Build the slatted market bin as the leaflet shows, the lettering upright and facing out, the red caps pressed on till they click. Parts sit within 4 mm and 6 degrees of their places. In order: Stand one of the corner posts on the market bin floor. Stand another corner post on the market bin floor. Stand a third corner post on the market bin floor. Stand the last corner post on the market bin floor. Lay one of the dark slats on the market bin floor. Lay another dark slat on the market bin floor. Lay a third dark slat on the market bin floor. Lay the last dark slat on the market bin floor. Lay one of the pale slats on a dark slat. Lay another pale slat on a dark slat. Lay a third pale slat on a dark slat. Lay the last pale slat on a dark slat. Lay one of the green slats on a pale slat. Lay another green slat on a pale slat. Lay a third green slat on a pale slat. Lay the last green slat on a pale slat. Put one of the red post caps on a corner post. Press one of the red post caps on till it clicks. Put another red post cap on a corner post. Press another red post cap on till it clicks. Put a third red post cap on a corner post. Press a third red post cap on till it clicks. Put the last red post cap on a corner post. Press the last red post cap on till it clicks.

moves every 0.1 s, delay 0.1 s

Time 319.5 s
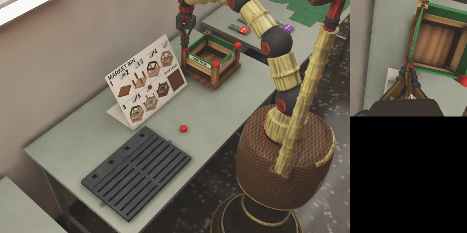C548 R506828664500600500591500459000e558710585

R502465498
R503452495
R502458485500503500500
R500472475500506500540
R498489462500509500540
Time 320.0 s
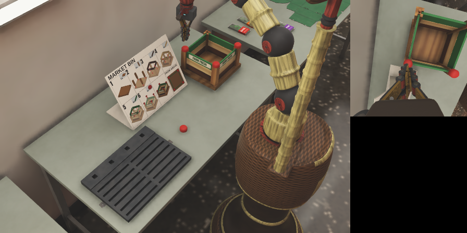C548 R507812661500600500590500457000e561700578

R498501451500511500540
R498509444499512500540
R499513444499513500540
R499517445499513500540
R499519446500513500540
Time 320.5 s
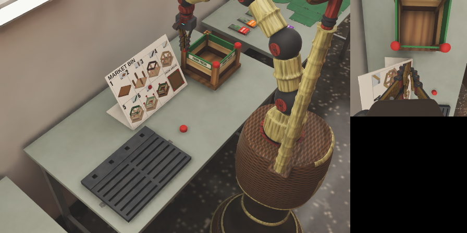C548 R506815636500600501579501439014e563690564

R499520446500513500540
R499519446499513500535
R500519445499513500500
R499519446499512500500
R499519446499512501500
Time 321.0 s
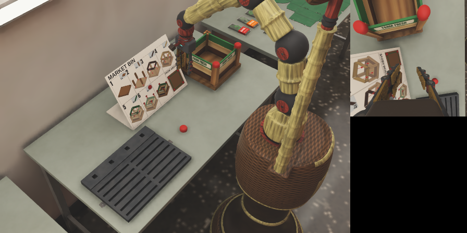C548 R506826608500600501563501422059e563687552

R499520447499512501500
R499520447499513500500
R499521447499513500500
R499522448499512501500
R500524450500512501500
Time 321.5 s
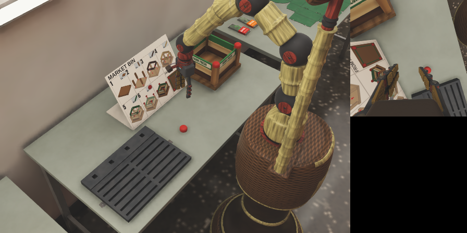C548 R505837581500600501544500410062e560687542

R500525455499511500500
R500525461499509500500
R500526469499507501500
R501527476499506501500
R501525485
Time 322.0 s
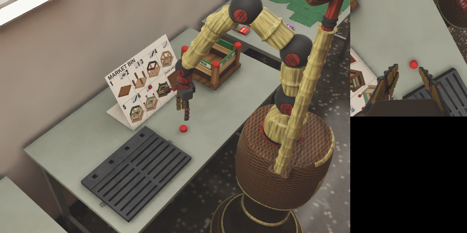C548 R504851560500600501529501404062e552692537

R500520493500502501500
R501514498
R502508500
R502503501
hold
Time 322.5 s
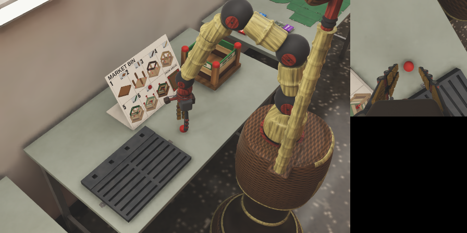C548 R504860557500600501526501403063e548697538

hold
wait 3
R501499502
hold
hold
R502498501
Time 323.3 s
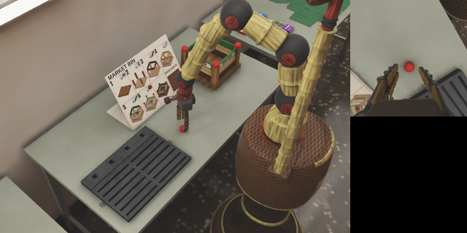C548 R504860558500600501526501403062e548697538

hold
R501499500
R501506499499500500500
R500514499
R501518499
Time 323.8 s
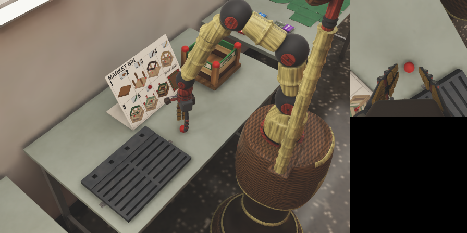C548 R504863558500600500526500403062e546699539

R501516500
R502509500
hold
R501498500
R501498500500500500462
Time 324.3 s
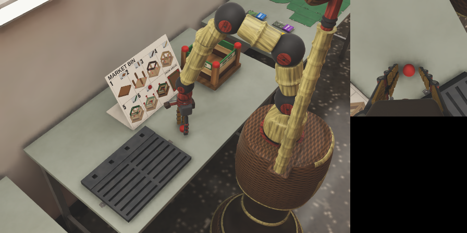C548 R504868557500600500526500403062e543702540

hold
hold
hold
hold
hold
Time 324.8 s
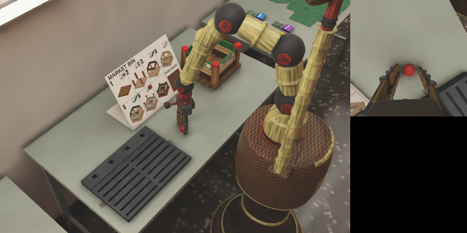C548 R504868557500600500526500403047e543702540

hold
hold
hold
hold
R501497500
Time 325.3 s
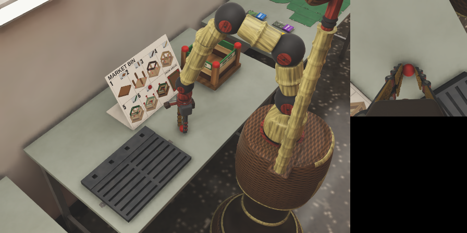C548 R504868557500600500526500403035e543702540

R502488501
R502476504
R505465516500502500500
R509462530500504500500
R511465542500506500500
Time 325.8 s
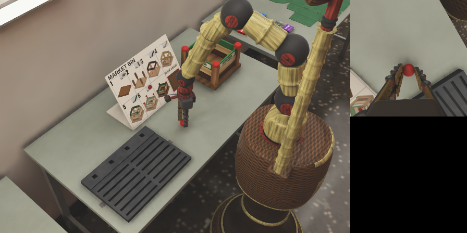C548 R506856563499600500524500403035e551694540

R512471549500507499500
R514476553500507499500
R514478554501507499500
R515480554501507499500
R515482555501507499500
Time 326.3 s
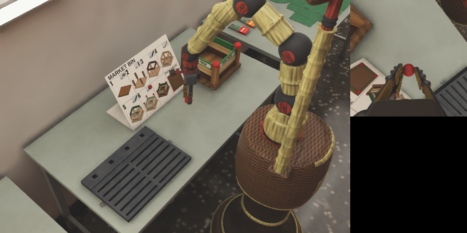C548 R513843592500600499510499401035e561690550

R514483555500507500500
R514483555501507500500
R514483555501508499500
R514482555501508499500
R514482555501507500500
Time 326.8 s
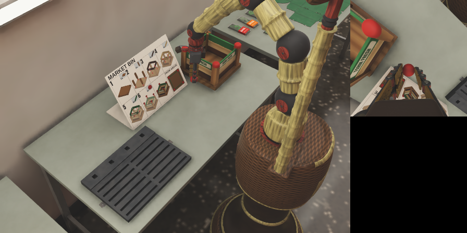C548 R518835618500600499498499400035e566691561

R514482554501507500500
R514482553501507500500
R514482553501508499500
R513482553501508500500
R513482553501507500500
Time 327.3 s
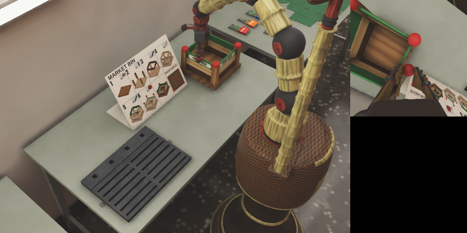C548 R525827646500600499485499401035e569695574

R514482553501507500500
R514482553501507499500
R513482552501508500500
R513483552501507500500
R514484553501507500500
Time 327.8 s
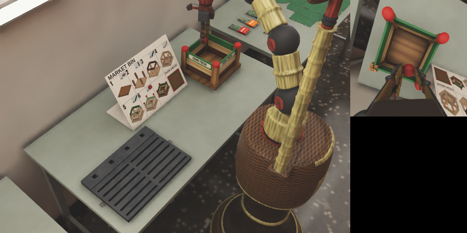C548 R531819674500600499472499404035e571704588

R514487553501507500500
R512491549501507500500
R512497544501507500500
R509507535501505500500
R507517526501504500500
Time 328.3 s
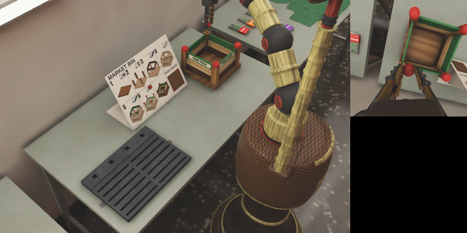C548 R537817699500600499461499408035e573721603

R504521513
R502519504
R501514498
R500509497
R500503498
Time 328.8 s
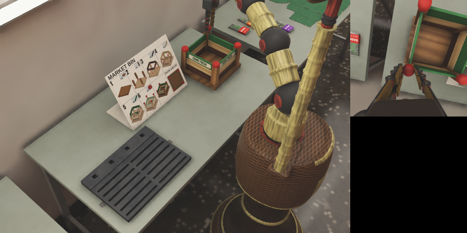C548 R538826703500600499459499409035e572728607

hold
hold
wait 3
R501498497
R500498496
hold
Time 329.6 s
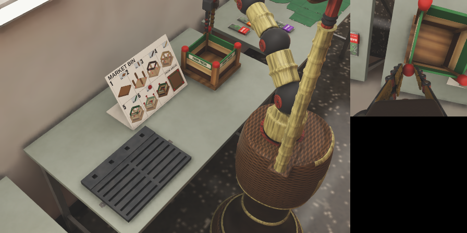C548 R538827703500600499459499409035e572728607

R500497497
hold
hold
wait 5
R500500499
R499503499
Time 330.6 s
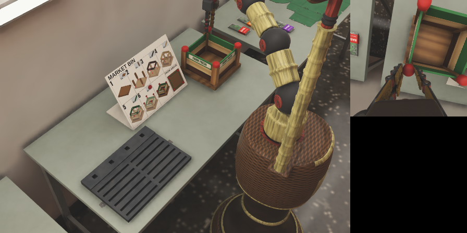C548 R538827703500600499459499409035e572728607

R499505499
R500504498
R501504498
R501503497
R501502497
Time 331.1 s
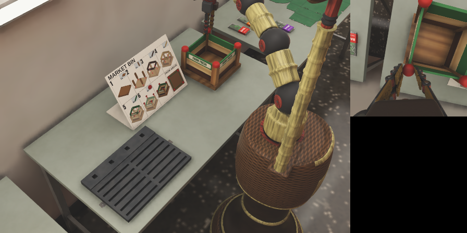C548 R538830703500600499459499409035e572730607

hold
hold
hold
R500498498500500500511
hold
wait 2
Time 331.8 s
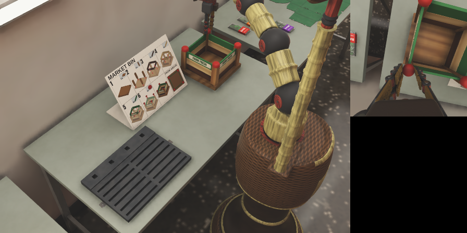C548 R538830703500600499459499409038e572730608

hold
hold
hold
hold
R501494499
R501489499
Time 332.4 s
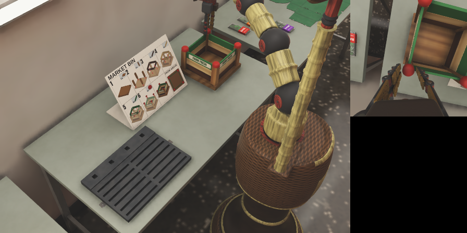C548 R538830703500600499459499409046e572730608

R501484498
R500484498501500500500
R500488498
hold
hold
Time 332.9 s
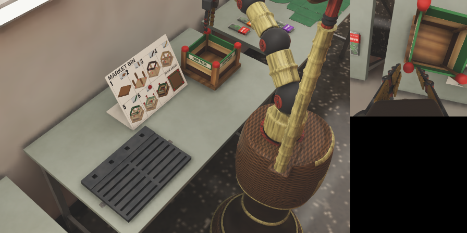C548 R538825703500600500459500409046e572727606

R501498499500500500460
R501497498500500500460
R501497498500500500460
hold
R500498498500500500460
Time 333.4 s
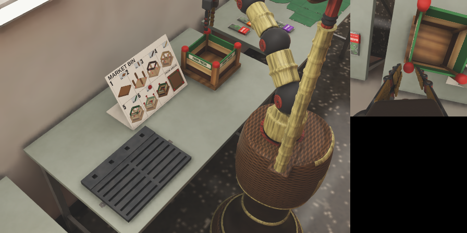C548 R538825703500600500459500409031e572727607

R500498498500500500465
hold
hold
hold
hold
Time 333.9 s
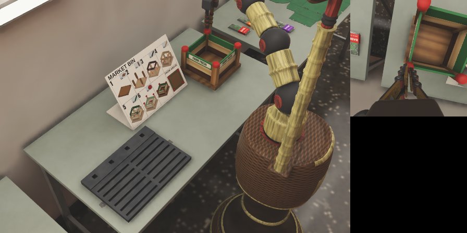C548 R538825703500600500459500409000e572727607

R501499498
R501502498
R501506498
R500506498
R500503498
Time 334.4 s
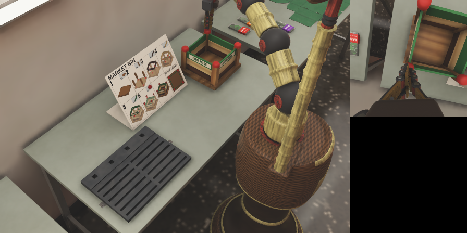C548 R538827703500600499459500409000e572729607

R500501498
hold
R501500498
R501502498
R501503497
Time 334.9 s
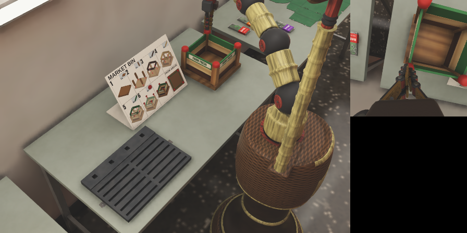C548 R538828703500600500459500409000e572729607

R501506497
R501510496
R501513496500500500500
R502517495
R502520494
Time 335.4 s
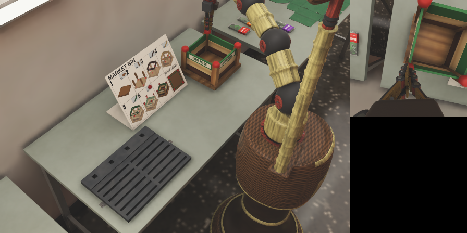C548 R538828703500600501459501409000e572729607

R502524494
R502528494
R502528493
hold
hold
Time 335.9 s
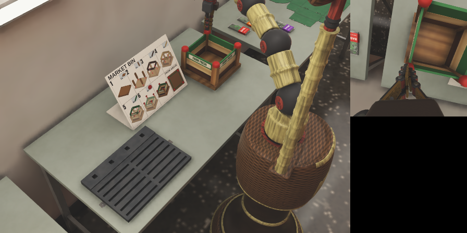C548 R538828703499600502459502409000e572730607

R502520495
R502511496
R501501497
R501491498499500500540
R501478498500500500540
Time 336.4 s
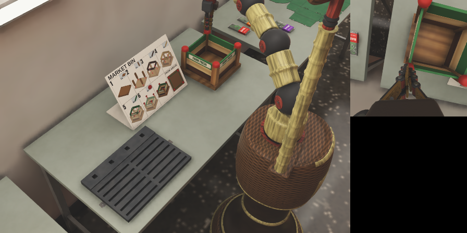C548 R537827703500600499459500409000e572730607

R502464497500500500540
R502454495500500500540
R502451494500500500540
R504452488500500500540
R506454481500500500540
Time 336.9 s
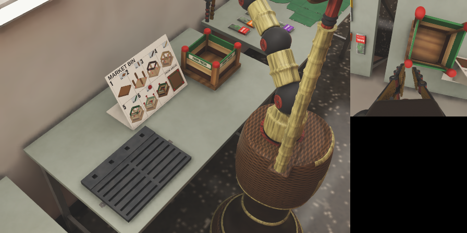C548 R539805700500600500459500409035e574719603

R509463473500500500540
R511472469500500500540
R510483473499500500540
R507488482499500500533
R503495491
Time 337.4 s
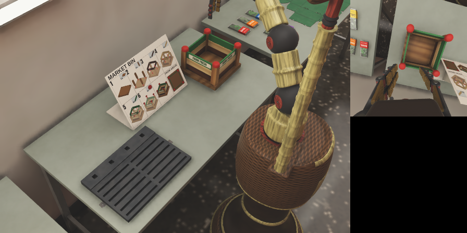C548 R543795689500600500459500409075e578703592

hold
hold
hold
R501497497
hold
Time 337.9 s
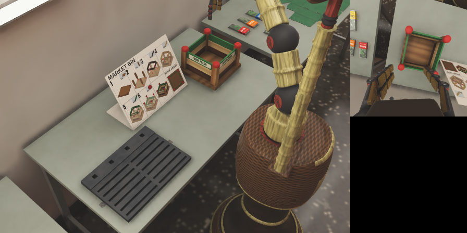C548 R543795689500600499459499409090e578702591

hold
hold
hold
hold
hold
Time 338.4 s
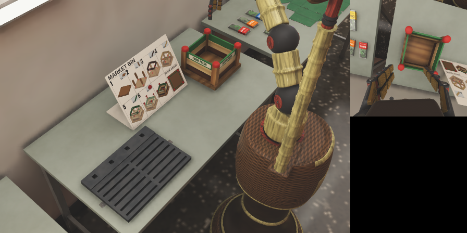C548 R543795689500600499459499409090e578702591

hold
hold
hold
hold
hold
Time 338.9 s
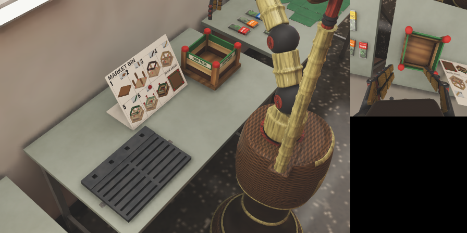C548 R543795689500600499459499409090e578702591

done
